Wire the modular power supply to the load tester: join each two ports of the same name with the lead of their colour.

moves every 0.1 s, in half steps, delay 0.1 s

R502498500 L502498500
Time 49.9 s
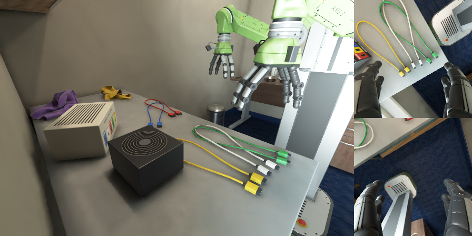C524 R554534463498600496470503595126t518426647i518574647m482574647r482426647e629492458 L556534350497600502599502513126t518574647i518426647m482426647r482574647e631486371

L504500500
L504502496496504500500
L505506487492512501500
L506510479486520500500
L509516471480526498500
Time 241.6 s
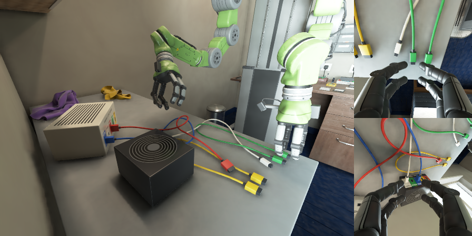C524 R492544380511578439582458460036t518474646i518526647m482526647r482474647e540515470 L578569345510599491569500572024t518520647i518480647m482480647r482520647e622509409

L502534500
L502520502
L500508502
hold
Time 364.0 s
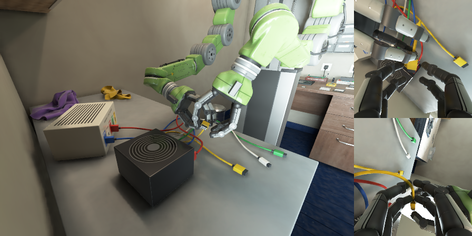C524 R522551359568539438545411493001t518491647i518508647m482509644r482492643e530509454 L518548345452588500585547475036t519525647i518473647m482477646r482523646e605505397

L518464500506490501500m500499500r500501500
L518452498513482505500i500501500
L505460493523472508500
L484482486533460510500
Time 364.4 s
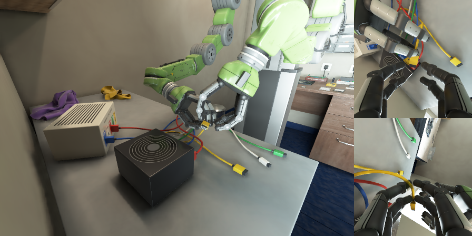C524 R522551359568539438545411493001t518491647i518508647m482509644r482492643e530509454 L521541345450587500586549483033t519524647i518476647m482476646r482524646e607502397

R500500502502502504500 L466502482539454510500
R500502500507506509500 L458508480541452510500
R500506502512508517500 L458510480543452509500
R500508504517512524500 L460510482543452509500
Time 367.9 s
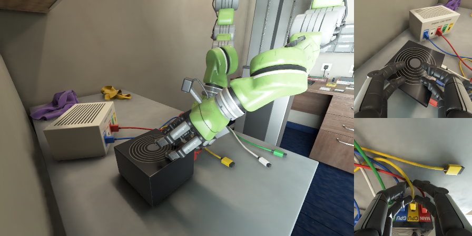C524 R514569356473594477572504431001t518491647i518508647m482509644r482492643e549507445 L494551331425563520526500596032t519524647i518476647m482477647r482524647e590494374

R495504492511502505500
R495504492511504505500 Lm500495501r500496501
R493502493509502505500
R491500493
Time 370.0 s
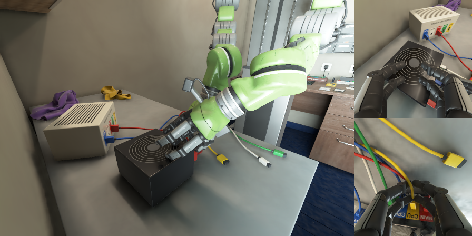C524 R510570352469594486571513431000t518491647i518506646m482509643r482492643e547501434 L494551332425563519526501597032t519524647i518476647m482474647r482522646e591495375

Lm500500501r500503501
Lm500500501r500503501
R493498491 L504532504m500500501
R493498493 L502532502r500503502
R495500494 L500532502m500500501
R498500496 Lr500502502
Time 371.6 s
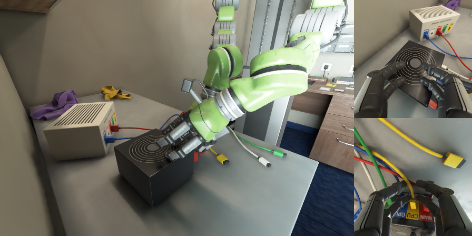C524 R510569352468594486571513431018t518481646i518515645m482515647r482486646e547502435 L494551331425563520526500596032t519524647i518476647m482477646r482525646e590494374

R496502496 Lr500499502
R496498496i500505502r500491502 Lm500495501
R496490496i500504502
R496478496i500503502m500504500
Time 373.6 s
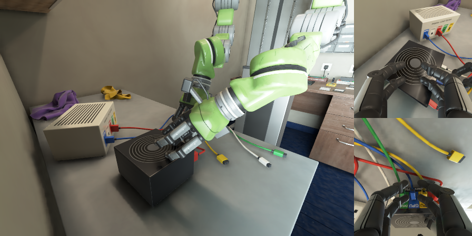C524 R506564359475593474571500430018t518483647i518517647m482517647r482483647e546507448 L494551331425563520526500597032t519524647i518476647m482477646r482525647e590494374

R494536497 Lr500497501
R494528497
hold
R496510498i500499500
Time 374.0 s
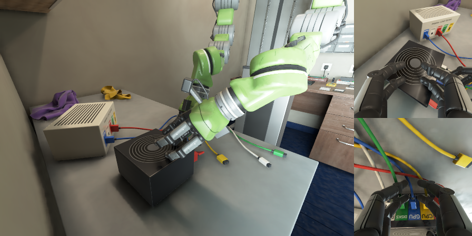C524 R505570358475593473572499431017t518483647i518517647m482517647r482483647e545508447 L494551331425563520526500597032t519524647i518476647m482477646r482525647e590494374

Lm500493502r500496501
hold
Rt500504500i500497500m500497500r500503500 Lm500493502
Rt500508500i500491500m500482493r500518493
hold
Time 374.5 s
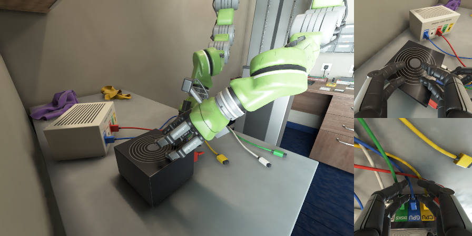C524 R505571358475593473572499430016t518484647i518516647m482516647r482484646e545508447 L494551331425563520526500597032t519524647i518476647m482476647r482524647e590494374

Rt500505500m500483492r500517492
Rm500483491r500517491
Lm500492502
hold
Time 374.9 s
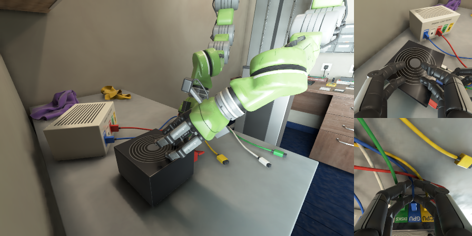C524 R505571358475593474572499431001t518491647i518508647m482509644r482492644e545508447 L494551331425563520526500597032t519524647i518476647m482476647r482524647e590494374

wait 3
R500498500
R502492500 L503532506
R500492496
R497496492 L503532508
R493496491 L505532508
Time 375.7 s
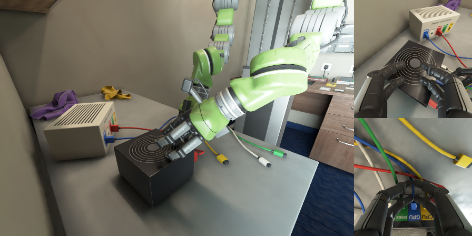C524 R505570358476593474572499431001t518491647i518508647m482509644r482493644e546508447 L494551331425563520526500597032t519524647i518476647m482476647r482524647e590494374

R491496489 L505532508
R489496487r500517491 L505532508
R488496485
R488496485 Lm500496501r500500501
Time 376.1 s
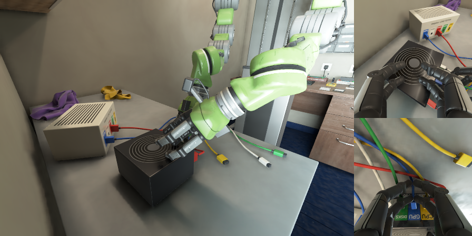C524 R505570358476594474572500431001t518491647i518508647m482509644r482493644e545507446 L494551332425563520526501597032t519524647i518476647m482474647r482521647e591494375

Lr500501500
Lm500498501r500502500
Lr500503501
Lm500499501r500503501
Lr500503501
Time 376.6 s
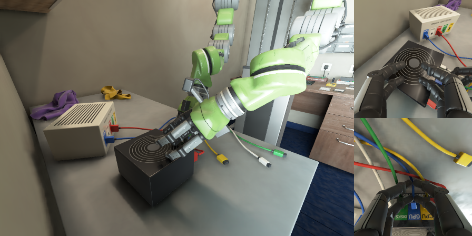C524 R505570358476594475572500431001t518491647i518508647m482509644r482493644e545507445 L494551332425563519525501597032t519524647i518476647m482474647r482522646e591495375

L504532504m500499501r500504501
R493498489 L502532502m500500501
R495498492 L502532502r500504501
R498500496 L500532502
R500500498 L500532502
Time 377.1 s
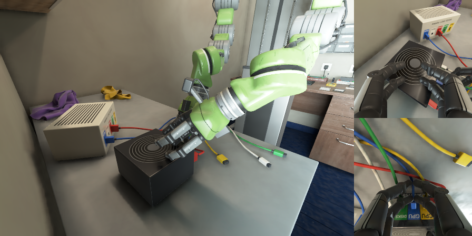C524 R505570358476593474572500431001t518491647i518508647m482509644r482493644e545507446 L494551331425563519526501597032t519524647i518476647m482476647r482524646e591494375

Lr500501502
R498502498
Lr500499502
Lm500495502
Lr500498502
Lm500494502
Lr500498502
Lr500498502
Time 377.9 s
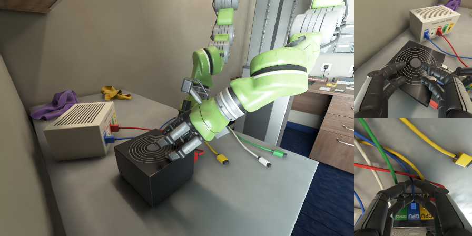C524 R505570358476593474572499431001t518491647i518508647m482509644r482493644e545508446 L494551331425563520526500597032t519524647i518476647m482477647r482525647e590494374

Lm500494502
Lm500493501r500498501
Lr500498501
Lr500497501
Rt500493500i500508500m500507503r500491504
Rt500490499i500512500m500511503r500487504
Rt500489499i500513500m500512503r500486504
R498504498t500496500i500511500m500506501r500493501
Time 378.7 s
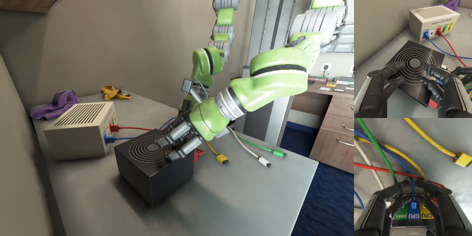C524 R505570358475593474572499431014t518484646i518514646m482515647r482485647e545508447 L494551331425563520526500596032t519524647i518476647m482476646r482524647e590494374

Rm500500499r500499499 Lm500494502
Rt500502500i500498500m500493498r500507498
Rt500507497i500488497m500486495r500514495
Rt500512495i500481494m500481492r500520492
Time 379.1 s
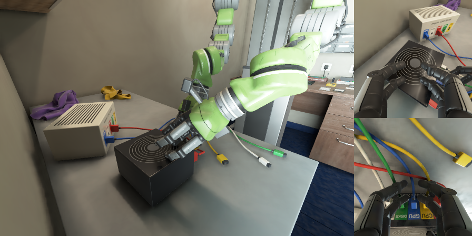C524 R505570358475593474572499431018t518482646i518517645m482515646r482485646e545508447 L494551331425563520526500596032t519524647i518476647m482476646r482524647e590494374

R498498498t500499501i500503502m500505501r500495501 L500522504m500493502
R500488500i500510504m500509503r500490503 L500506504498502496500
R500476502t500494503i500512505m500510504r500488504 L505478506495504494500
R503466506t500498501i500509503m500504502r500495502 L511444507491506495500
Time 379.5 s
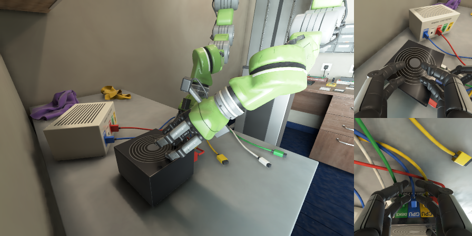C524 R505568358476593474572499431014t518484646i518514646m482515646r482485646e545508447 L494551331427565521527500596032t519524647i518476647m482474648r482523648e590493374

R505456510498498500500m500501500r500499500 L532436515483510490500m500501499r500500499
R507448513498498498500i500499499 L570468529474520481500m500505499r500501499
R498446522493496495500i500497499 L592500534469528475500m500505499
R484450536487490489500 L598520534469530473500m500504499
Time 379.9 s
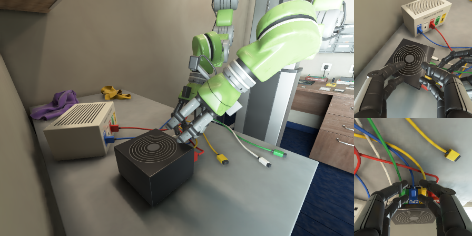C524 R506559359477593472573497432021t518483647i518520648m482517647r482483647e546506449 L504543335436575518537510592032t519524647i518476647m482473647r482523647e595492380

R473460545480486486500i500498499 L596530532471532471500r500501500
R469464548478484484500 L596532532472534469500
R467472548478484482500 L596532532474534469500
R467478546478484482500 L598532534476534468500
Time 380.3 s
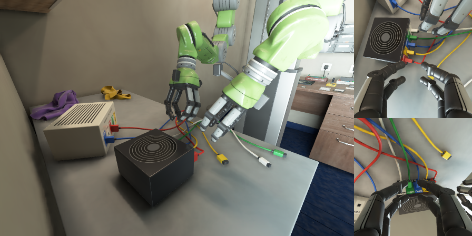C524 R501550368490590457578481441018t518483647i518517646m482517647r482483646e545508460 L525549341456589513560519578032t519524647i518476647m482476647r482524647e603494390

R471482543480484486500 L598532534478536468500
R476486537483486490500 L598532532480536468500
R479490530485490490500 L594532530484536468500
R483492526487492491500 L585530527487534469500
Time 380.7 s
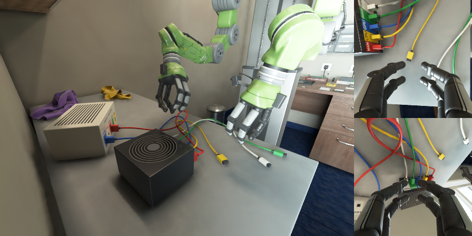C524 R495546376504583444581465453018t518483647i518517646m482517647r482483646e542509467 L546556348479597506580514558032t519524647i518476647m482476647r482524647e611496399

R486494522491494493500 L571530522489528473500
R490494515493494495500 L554532518494522479500
R493494511494496497500 L538530512496516484500
L517528504497510490500
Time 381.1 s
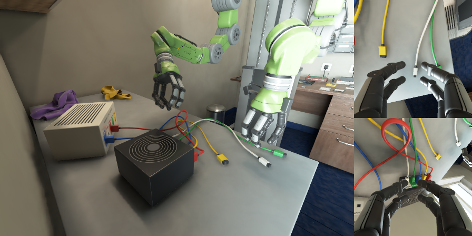C524 R492545380511579439581458460018t518483647i518517646m482517647r482483646e541509470 L560563352496600502591503541032t519524647i518476647m482476647r482524647e616499405

L504520502
L502508502500502498500
hold
hold
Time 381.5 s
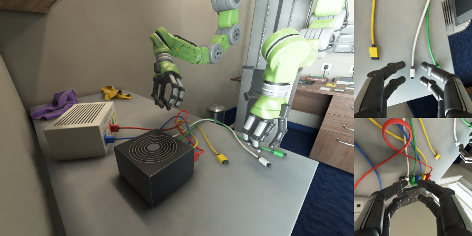C524 R492545380511578439581457461018t518483647i518517646m482517647r482483646e541509470 L561566352499600501593500538032t519524647i518476647m482476647r482524647e616500405

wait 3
R502498504
R504498504
hold
R502498502
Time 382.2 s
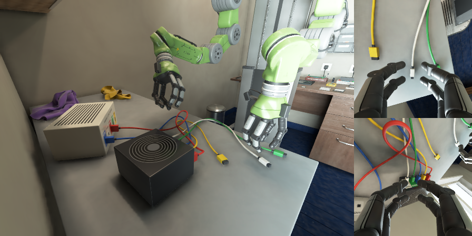C524 R492545380511578439581457460018t518483647i518517646m482517647r482483646e541510471 L561566352499600501593500538032t519524647i518476647m482476647r482524647e616500405

hold
Lt500499500i500502500m500501500r500498500
L500512502m500502500
L498530502t500489497i500516495m500516495r500484495
L498540502t500497500i500503500m500503500r500497500
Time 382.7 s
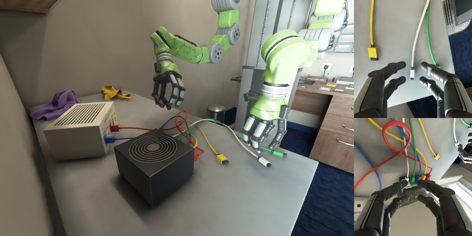C524 R492544380511578439581457460018t518483647i518517646m482517647r482483646e541510471 L561568352500600502593500538029t519523646i518478647m482478646r482522647e616500405

L498542502t500493498i500511497m500510497r500489497
L500536502t500502501i500495502m500496502r500505502
L500524502r500504501
L502512502i500494502r500506502
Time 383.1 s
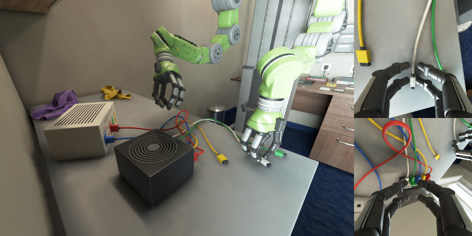C524 R492545380511578439581457460018t518483647i518517646m482517647r482483646e541510471 L560576352500600502593500538017t519517645i518485645m482485645r482515645e615503405

Lt500501501
L502504502m500497501
L502504502r500503501
Lt500499500i500500501m500498501r500501501
Lt500495500i500504500m500503501r500497501
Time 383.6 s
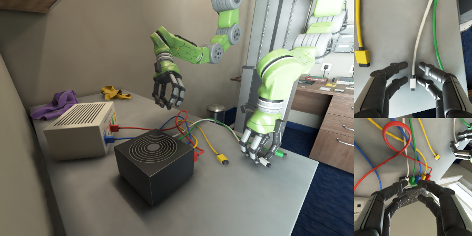C524 R492544380511578439581457460018t518483647i518517646m482517647r482483646e541510471 L560577352499600501593500538022t519519647i518482646m482482646r482517646e615504405

Li500505500
Lt500495500i500505500m500504500r500496500
Lt500495500i500505500m500505500r500495500
Lt500495500i500505500m500505500r500495500
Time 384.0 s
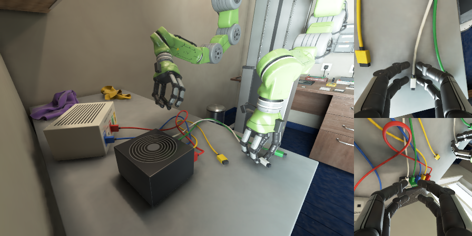C524 R492544380511578439581457460018t518483647i518517646m482517647r482483646e541510471 L560577352499600501593500538011t519513647i518487647m482485647r482515647e615504405

Lt500495500i500505500m500505500r500495500
Lt500495500i500505500m500501500r500501500
Lt500495500i500505500m500500499r500501500
Lt500494500i500506500
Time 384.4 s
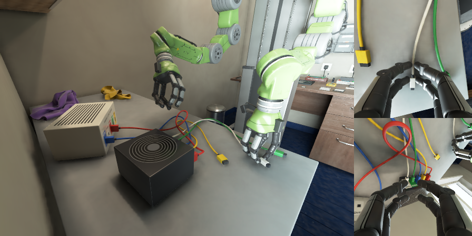C524 R492544380511578439581457460018t518483647i518517646m482517647r482483646e541510471 L560577352499600501593500538002t519508647i518491647m482487647r482513647e615504405

Lt500493499i500507499
Lt500494499i500508499
Lt500488494i500517492m500513495r500486494
Lt500475485i500534479m500530484r500469483
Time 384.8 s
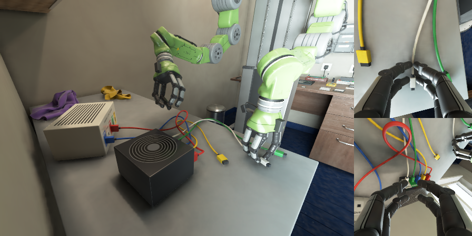C524 R492544380511578439581457460018t518483647i518517646m482517647r482483646e541510471 L560576352499600501593501538000t519507649i518491649m482487646r482514647e615504404

Lt500465475i500546462m500542470r500457469
L504496504500502500500t500464474i500547461m500542469r500456468
L504482504500506500500t500465475
L496464504498514504500
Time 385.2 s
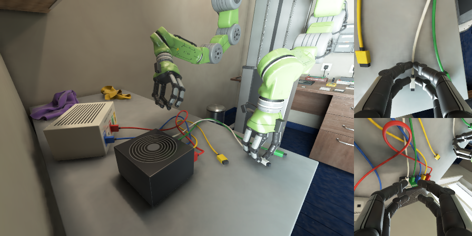C524 R492545380511578439581457460018t518483647i518517646m482517647r482483646e541510471 L560576352499600502593500537000t519506648i518493647m482489645r482511645e616504405

L487456507497526508500
L477460511495538511500
L467472512495546513500
L463480512493550513500
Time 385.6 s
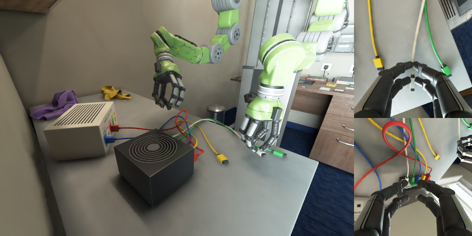C524 R492544380511578439581457460018t518483647i518517646m482517647r482483646e541510471 L556568354493600500598507516000t519506648i518493647m482489645r482511645e617502406

L461484514491552513500
L463484514489552513500
L463484514489550513500
L463484514487550513500
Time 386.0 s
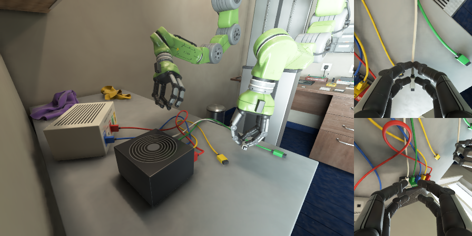C524 R492545380511578439581457460018t518483647i518517646m482517647r482483646e541510471 L547564356483599498596516477000t519506648i518493647m482489645r482511645e617504407

L463484514487550513500
L463484514485550512500
L461482514483550512500
L463484514483550512500
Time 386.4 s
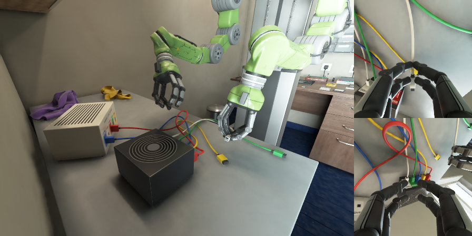C524 R492544380511578439581457460018t518483647i518517646m482517647r482483646e541510471 L539561359473596496579519442000t519506648i518493647m482489645r482511645e617505408

L463484514481548512500
L463484514479548512500
L463482514479548512500
L465484514479544510500
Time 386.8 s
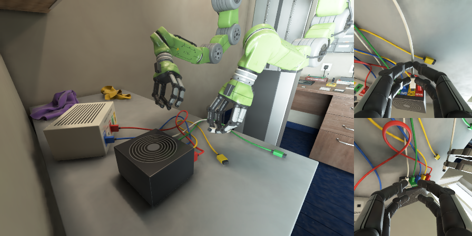C524 R492544380511578439581457460018t518483647i518517646m482517647r482483646e541510471 L530558361463593494552515416000t519506648i518493647m482489645r482511645e617507409

L469486511481540510500
L475490511483534508500
L479490508485526508500
L485492506489520505500
